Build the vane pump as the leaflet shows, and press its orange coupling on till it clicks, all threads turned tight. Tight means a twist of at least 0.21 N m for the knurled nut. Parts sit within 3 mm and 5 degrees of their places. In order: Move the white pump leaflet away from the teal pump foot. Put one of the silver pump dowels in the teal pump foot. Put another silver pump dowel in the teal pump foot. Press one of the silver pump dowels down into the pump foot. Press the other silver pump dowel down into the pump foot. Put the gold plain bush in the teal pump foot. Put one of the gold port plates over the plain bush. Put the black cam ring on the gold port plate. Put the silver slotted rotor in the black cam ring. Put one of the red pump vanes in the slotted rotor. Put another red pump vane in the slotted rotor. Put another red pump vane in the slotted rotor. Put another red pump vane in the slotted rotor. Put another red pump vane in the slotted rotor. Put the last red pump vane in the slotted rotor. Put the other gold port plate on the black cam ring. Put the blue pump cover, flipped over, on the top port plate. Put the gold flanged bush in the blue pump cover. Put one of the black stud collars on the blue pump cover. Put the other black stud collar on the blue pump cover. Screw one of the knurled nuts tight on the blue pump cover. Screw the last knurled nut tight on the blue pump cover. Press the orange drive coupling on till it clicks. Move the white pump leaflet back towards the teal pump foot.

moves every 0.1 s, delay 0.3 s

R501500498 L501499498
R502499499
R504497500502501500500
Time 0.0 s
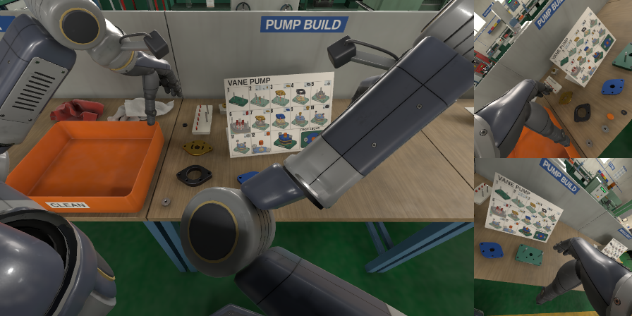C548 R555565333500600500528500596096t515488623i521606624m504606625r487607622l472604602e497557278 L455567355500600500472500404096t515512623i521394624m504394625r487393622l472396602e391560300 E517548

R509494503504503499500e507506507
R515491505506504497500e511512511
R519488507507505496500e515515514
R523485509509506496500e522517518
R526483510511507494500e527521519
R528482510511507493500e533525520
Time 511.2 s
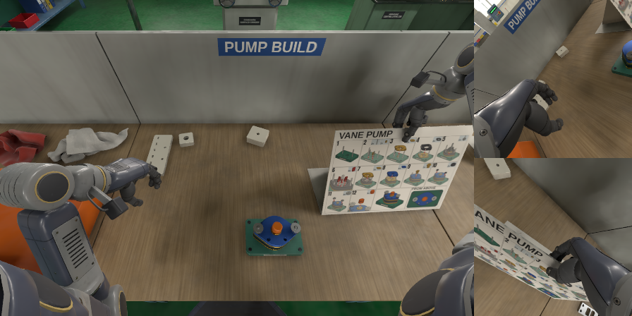C553 R619611359503588453493547588004t515541624i524559626m506562625r490541566l479539559e611573287 L441614312500600500459500409039t515480624i524426626m506427626r490460566l479461560e430628250 E500553

Rr500500497l501501498
Rm499480488r500500497l501501498
Rr500500497l500501498
Rr500500497l500500498
hold
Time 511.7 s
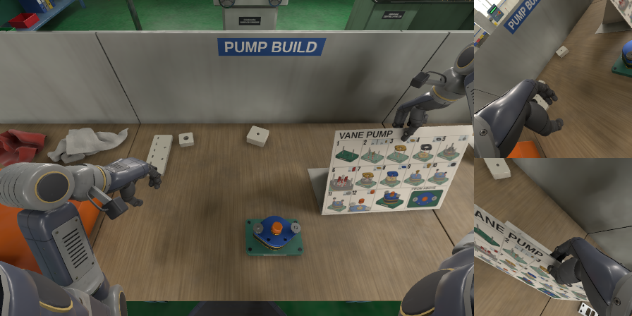C553 R619612359503588453493547588000t515545622i524557625m506557623r490540562l479539556e611573287 L441614312500600500459500409039t515480624i524426626m506427626r490460566l479461560e430628250 E500553

Rr500501498l500501498
hold
hold
Rt507540470r499501499l500501499
hold
hold
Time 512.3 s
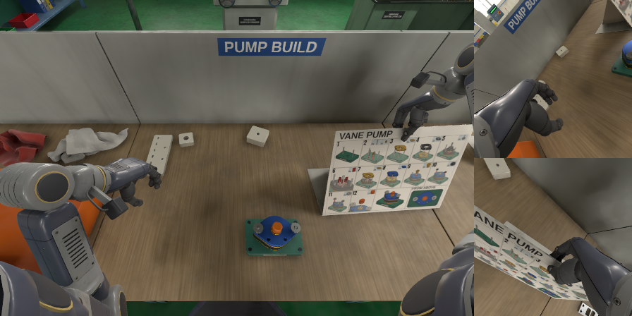C553 R619612359503588453493547588000t516546622i524557625m507557623r490542557l478542551e611573287 L441614312500600500459500409039t515480624i524426626m506427626r490460566l479461560e430628250 E500553

Ri494473485r500501499
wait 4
R500498498
hold
hold
hold
R498497499
R497497500500501499500
R497497500
hold
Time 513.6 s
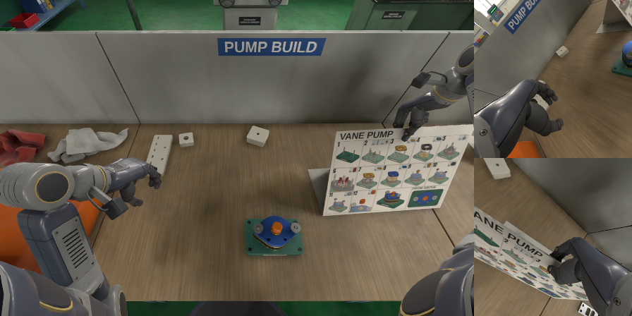C553 R620612359503588453493547588000t516546622i524556625m507557623r490543556l478542551e611573287 L441614312500600500459500409039t515480624i524426626m506427626r490460566l479461560e430628250 E500553

R499496499
R499495499
R499493499
R498491498
R498488498
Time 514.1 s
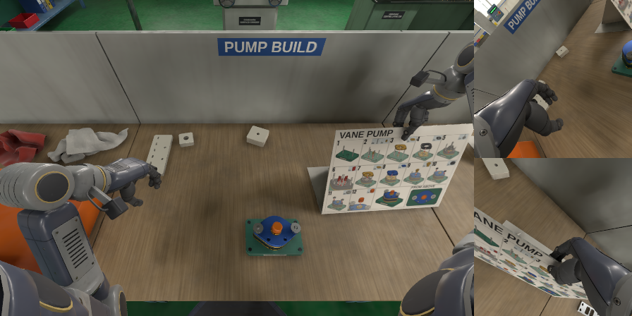C553 R619611359504588453494547588000t516545622i524556625m507557623r490543556l478542551e611573287 L441614312500600500459500409039t515480624i524426626m506427626r490460566l479461560e430628250 E500553

R499487499
R499487499
R499488499t507540471
R499489499
R498492499499500500500
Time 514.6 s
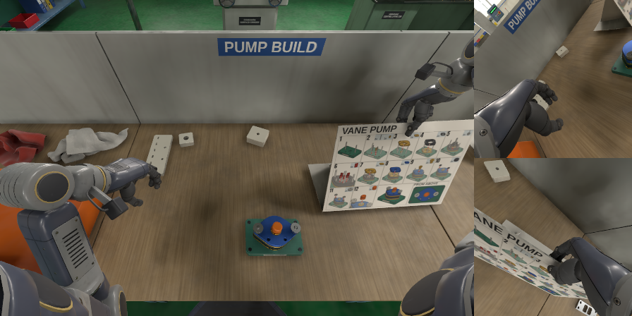C553 R619606359504588453494547588000t516545622i524556625m507557623r490543556l478542551e611571287 L441614312500600500459500409039t515480624i524426626m506427626r490460566l479461560e430628250 E500553

R498495499
hold
hold
hold
R494498499
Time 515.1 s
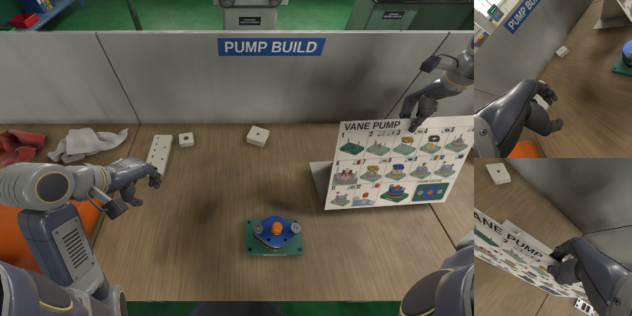C553 R619602359504588453494547588000t516545622i524556625m507557623r490543556l478542551e611569288 L441614312500600500459500409039t515480624i524426626m506427626r490460566l479461560e430628250 E500553

R488498499
R483498499
R479498500500499500500
R474498500e497503503
R469499500e497503502
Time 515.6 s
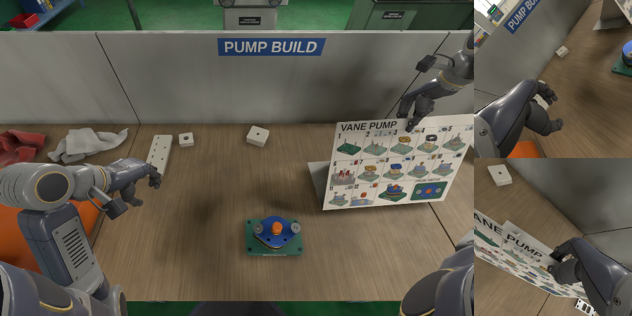C553 R616602359504588453494547588000t516545622i524556625m507557623r490543556l478542551e611569288 L441614312500600500459500409039t515480624i524426626m506427626r490460566l479461560e429628250 E500553

R464499501
R460499501499499500500
R457498501
R455498502500499500500
R455498502
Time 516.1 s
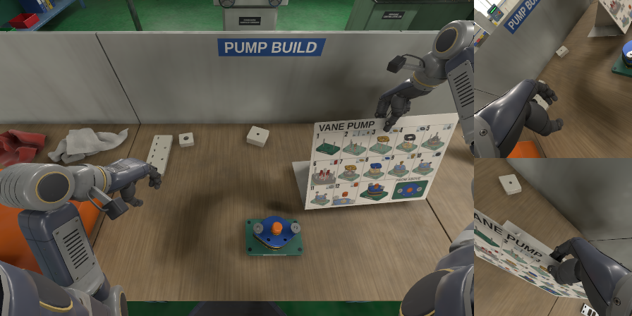C553 R600603360504588453493547588000t516545622i524556625m507557623r490543556l478542551e609573289 L441615312500600500459500409039t515480624i524426626m506427626r490460566l479461560e430628250 E500553

R455498501e488501513
R454499501500499501500e487500514
R455499501e484501516
R455499501499499500500e482501516
R455499502e481499517
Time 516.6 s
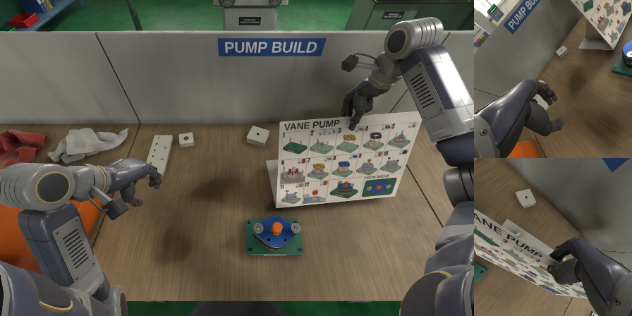C553 R576603361505588453492547588000t516545622i524556625m507557623r490543556l478542551e603576295 L441615312500600500459500409039t515480624i524426626m506427626r490460566l479461560e430628250 E500553

R455499502500499500500e480498517
R455498501
R455498501500499500500t507540472i494472485m498479488
R455499501
R455499502
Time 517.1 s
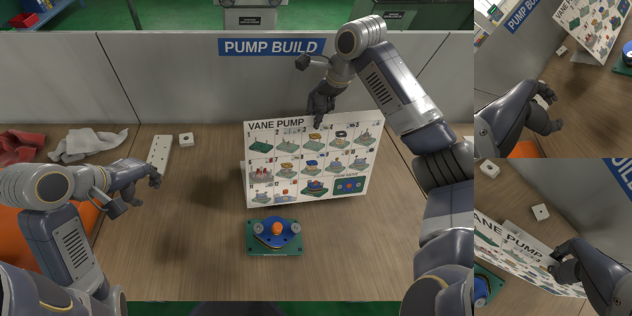C553 R551603362506588453490547588000t516545622i524556625m507557623r490543556l478542551e594576304 L441615312500600500459500409039t515480624i524426626m506427626r490460566l479461560e430628250 E500553

R455498502500499501500
R456498501e473492514
R457499501500499500500
R459499501
R463499501500499500500
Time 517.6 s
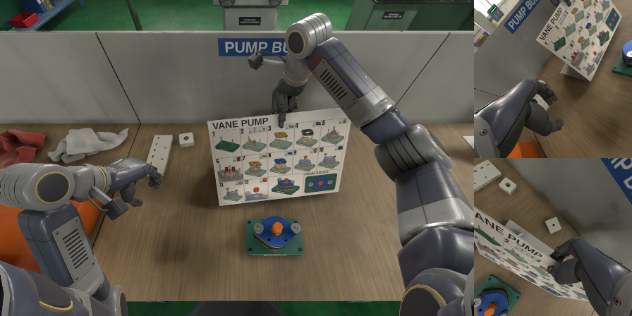C553 R526603363506588453488547587000t515545622i523556625m505556623r490543556l478542551e579575312 L441615312500600500459500409039t515480624i524426626m506427626r490460566l479461560e430628250 E500553

R468498501
R472498500
R477499500
R482499500
R487499500
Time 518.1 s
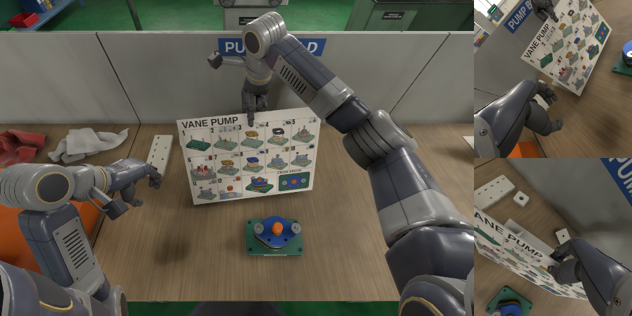C553 R505603364507588453487547587000t515545622i523556625m505556623r490543556l478542551e564571318 L441615312500600500459500409039t515480624i524426626m506427626r490460566l479461560e431628249 E500553

R492498499501499500500
R496498499
R500499499500500500500
hold
hold
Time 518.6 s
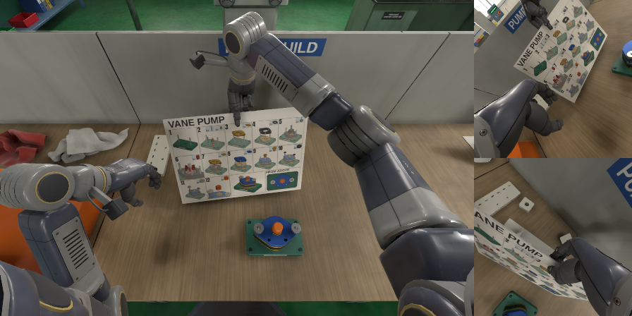C553 R497603364508589454486546587000t515545622i523556625m505556623r490543556l478542551e556570319 L441615312500600500459500409039t515480624i524426626m506427626r490460566l479461560e431628249 E500553

hold
hold
hold
R502499498
hold
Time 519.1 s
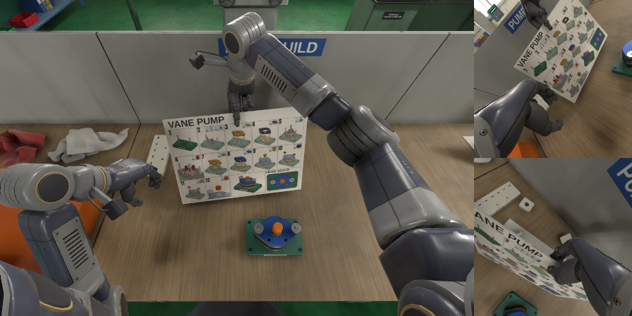C553 R497603364507588454487547587000t515545622i523556625m505556623r490543556l478542551e556570319 L441615312500600500459500409039t515480624i524426626m506427626r490460566l479461560e431628250 E500553

hold
hold
R501500500
R501502500499500500500
R501504500
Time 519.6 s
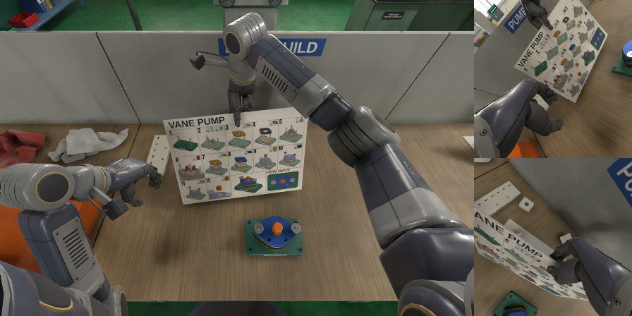C553 R497603364507588454487547587000t515545622i523556625m505556623r490543556l478542551e556570319 L441615312500600500459500409039t515480624i524426626m506427626r490460566l479461560e431628250 E500553

R501504500e501499500
R501504499e502498500
R501504499
R500504499
R501504498
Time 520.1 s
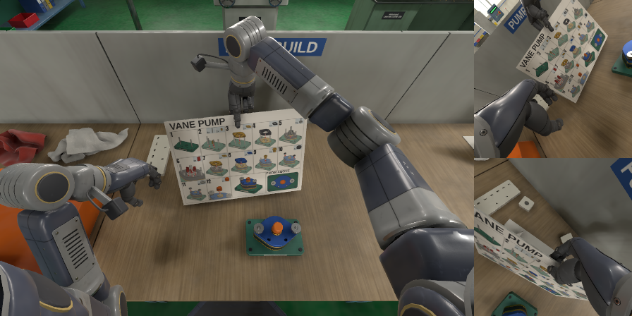C553 R497606365507588453487547587000t515545622i523556625m505556623r490543556l478542551e556570319 L441615312500600500459500409039t515480624i524426626m506427626r490460566l479461560e430628250 E500553

R501504498
R501504499
R500504499
R500504499
R500504498
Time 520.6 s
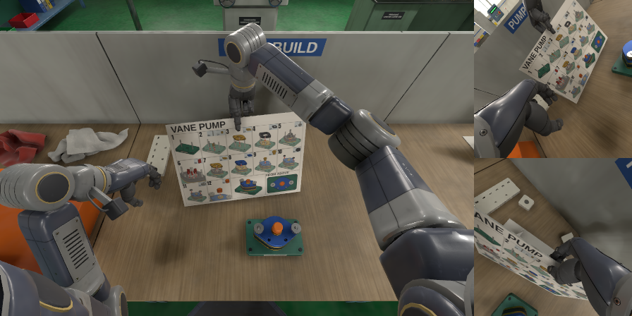C553 R497609365507588453487547587000t515545622i523556625m505556623r490543556l478542551e557572319 L441615312500600500459500409039t515480624i524426626m506427626r490460566l479461560e431628249 E500553

R501504498
hold
R501500499t507540472i494472484m499481488
hold
hold
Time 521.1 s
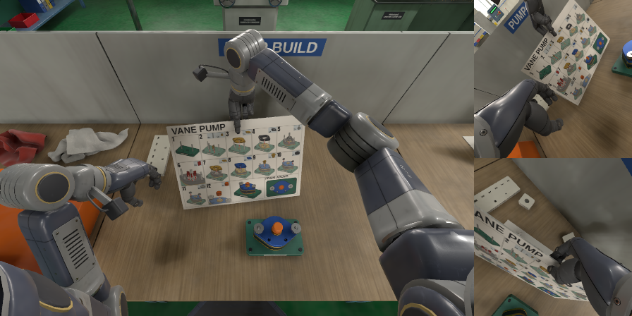C553 R497611365507588453487547587000t515545622i523556625m505556623r490543556l478542551e557573318 L441615312500600500459500409039t515480624i524426626m506427626r490460566l479461560e431628250 E500553

R501499499t503528485i496481491m498487493
Rt500507497i499495498m499497498
Rt500499500i502501500m500501500
Rt501498500i504502500m501502500
Rt500497500i502503500m501503500
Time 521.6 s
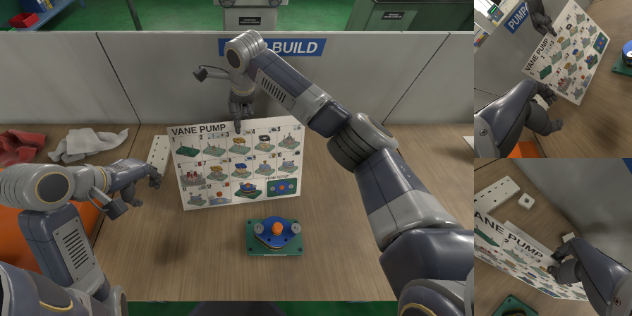C553 R497612365507588453487547587000t514544623i518556625m505556623r490543556l478542551e557573318 L441615312500600500459500409039t515480624i524426626m506427626r490460566l479461560e431628250 E500553

Rt500493500i501505500m500505500r500500501l500500501
Rt500483501i501514499m500515500r500500503l501498503
R501498499t500481501i500518499m500520500r500499503l501497504
R500492502t500486501i500513500m500515501r500498506l500499504
R499485506i500503500m500502501l500499503
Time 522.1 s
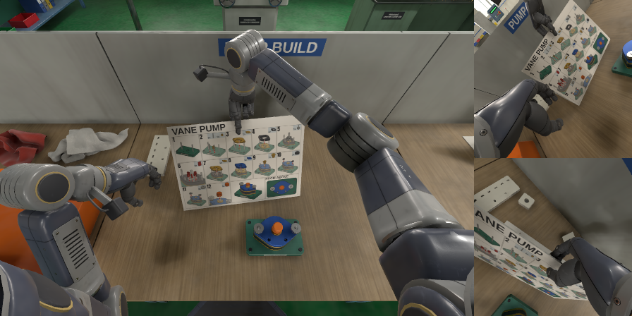C553 R497612365507588453487547587011t515537623i524563625m506563624r490543557l478542551e557573318 L441615312500600500459500409039t515480624i524426626m506427626r490460566l479461560e431628250 E500553

R499478510t500497501m500496501r500500504
R499472513t500498500i500497500m500495500r500500502l500500502
R500465515r500500502l501500502
R505462512501500500500m500499500
R518470495503502500500r500500501l501500502
